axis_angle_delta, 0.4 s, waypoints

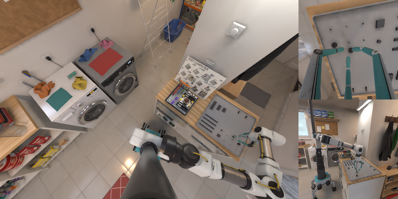R 339 -763 52, 0 0 -100, 84 54 0, 32, tips 0 -23 199, 20 11 200, -19 11 200. Base. Camera 33 7 1063, 34 14 -93, 37 -93 -1

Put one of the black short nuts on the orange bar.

position: 0.9 0.8 -3.5; gripper: 3.3; thumb: 0.0 0.0 0.0; index: 0.0 0.0 0.0; middle: 0.0 0.0 0.0
